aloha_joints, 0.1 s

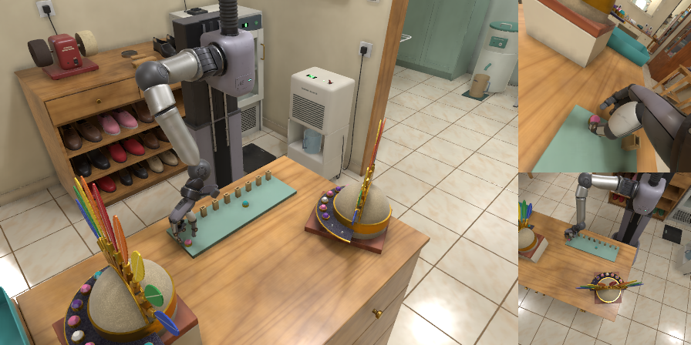R joints 125 61 0 100 46 50 -11, 414 -494 48, 34 -5 -94, -14 -99 0, 17, tips 12 19 104, 13 60 105, 5 36 62, -8 34 55. Torso joints 769. Base. Camera 1130 -859 839, -60 55 -58, 68 73 -1
[2.186, 1.062, -0.008, 1.740, 0.804, 0.872, -0.201, 0.21, 0.012, 0.019, 0.104, 0.013, 0.060, 0.105, 0.005, 0.036, 0.062, -0.008, 0.034, 0.055, 0.769, 0.000, 0.000, 0.000]

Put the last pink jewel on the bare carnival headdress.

[2.093, 1.053, 0.043, 1.710, 0.778, 0.861, -0.157, 0.21, 0.012, 0.019, 0.104, 0.013, 0.059, 0.105, 0.005, 0.037, 0.062, -0.008, 0.034, 0.055, 0.769, 0.000, 0.000, 0.000]
